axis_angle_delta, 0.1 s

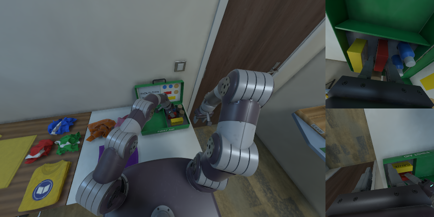R 366 -312 218, 8 0 -100, -1 100 0, 45. L 531 -173 95, 1 -38 -93, 100 3 0, 36. Base. Head -9 52. Camera 18 -14 840, 61 -9 -78, -15 -99 0

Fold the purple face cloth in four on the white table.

right position: -0.1 1.1 -0.5; rotation: -0.04 0.11 0.99 8.2
left position: 0.0 0.5 2.5; rotation: -0.66 -0.74 0.13 0.1
